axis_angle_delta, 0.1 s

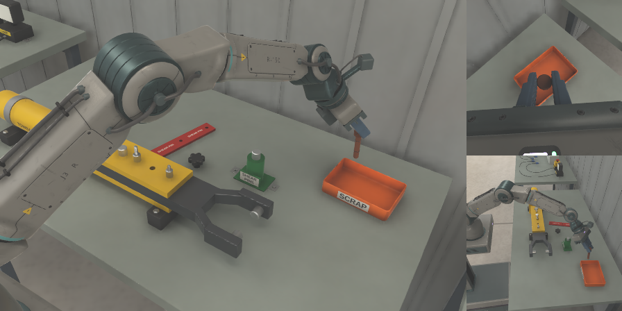R 766 -358 210, 48 -45 -75, -68 -73 0, 21. Base. Camera -62 -509 764, 68 38 -63, 51 -86 3

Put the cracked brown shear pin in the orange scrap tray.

position: 2.8 -2.6 -3.8; rotation: -0.65 -0.59 -0.48 6.7; gripper: 1.8
base: 0.0 0.0 0.0
